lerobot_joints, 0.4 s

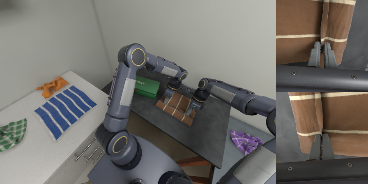R joints -13 50 12 82 -21 75 -55, 458 -48 32, -30 0 -95, 95 1 -30, 2. L joints -5 45 14 86 -24 74 -58, 457 108 31, -29 0 -96, -96 -1 29, 6. Torso joints 522. Base. Camera 35 44 629, 50 36 -79, 58 -81 0
{"right_j1.pos": -12.5, "right_j2.pos": 49.8, "right_j3.pos": 12.1, "right_j4.pos": 81.7, "right_j5.pos": -21.0, "right_j6.pos": 74.7, "right_j7.pos": -55.1, "right_grip.pos": 2, "left_j1.pos": -4.6, "left_j2.pos": 45.3, "left_j3.pos": 14.2, "left_j4.pos": 86.4, "left_j5.pos": -24.5, "left_j6.pos": 74.0, "left_j7.pos": -57.9, "left_grip.pos": 6, "t1.pos": 521.9, "forward.pos": 0.0, "left.pos": 0.0, "turn_left.pos": 0.0}

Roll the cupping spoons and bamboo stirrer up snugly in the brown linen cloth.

{"right_j1.pos": -12.5, "right_j2.pos": 49.9, "right_j3.pos": 12.1, "right_j4.pos": 81.7, "right_j5.pos": -21.0, "right_j6.pos": 74.8, "right_j7.pos": -55.1, "right_grip.pos": 24, "left_j1.pos": -4.6, "left_j2.pos": 45.2, "left_j3.pos": 14.2, "left_j4.pos": 86.5, "left_j5.pos": -24.5, "left_j6.pos": 74.0, "left_j7.pos": -57.9, "left_grip.pos": 23, "t1.pos": 521.9, "forward.pos": -0.2, "left.pos": -0.2, "turn_left.pos": 0.0}
